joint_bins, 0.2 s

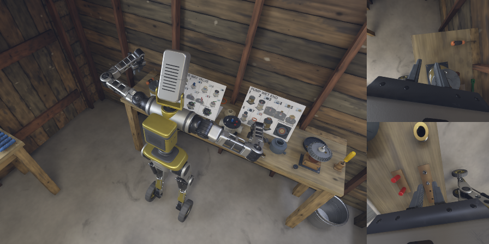R joints 26 72 -42 89 -106 76 101, 384 -465 45, 0 0 -100, -100 -1 0, 22. L joints 121 87 -105 103 -107 103 83, 380 531 313, 12 36 -93, 95 -32 0, 32. Torso joints 465. Base. Camera -701 -493 1352, 58 32 -75, 50 -86 2

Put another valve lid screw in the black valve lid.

126 123 126 122 125 123 126 52 128 128 128 128 128 128 128 74 128 128 128 128
